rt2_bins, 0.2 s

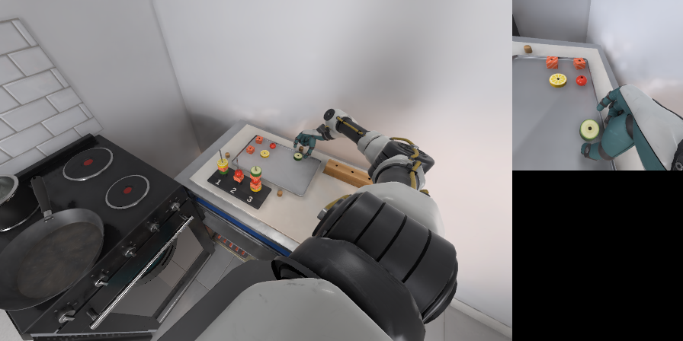R 373 -635 65, 10 38 -92, 97 -25 0, 42, tips 15 7 125, 15 83 125, 6 43 74, -10 40 67, -21 39 60. Base. Head -43 50. Camera 46 -59 688, 47 -43 -77, -68 -73 0

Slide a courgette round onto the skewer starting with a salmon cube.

0 129 130 116 128 128 128 157 128 130 128 128 124 128 128 128 128 128 128 128 128 128 128 128 128 128 128 128
